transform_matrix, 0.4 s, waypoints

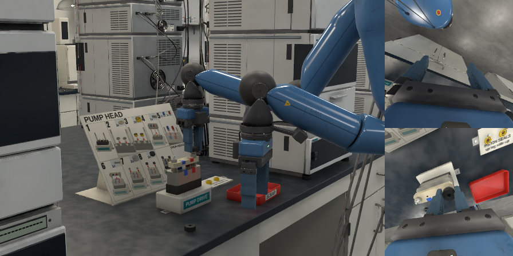R 570 -139 175, 0 0 -100, -46 -89 0, 29. L 264 287 182, 0 0 -100, 0 100 0, 94. Base. Camera 17 1274 506, 36 -92 -18, -93 -37 0
right matrix: 0.889 -0.458 0.000 0.570 -0.458 -0.889 -0.001 -0.139 0.001 0.001 -1.000 0.175; gripper: 0.029
left matrix: -1.000 -0.001 0.003 0.264 -0.001 1.000 0.000 0.287 -0.003 0.000 -1.000 0.182; gripper: 0.094
base: 0.000 0.000 0.000

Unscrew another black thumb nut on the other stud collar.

right matrix: 0.998 -0.062 0.001 0.570 -0.062 -0.998 -0.002 -0.138 0.001 0.002 -1.000 0.174; gripper: 0.000
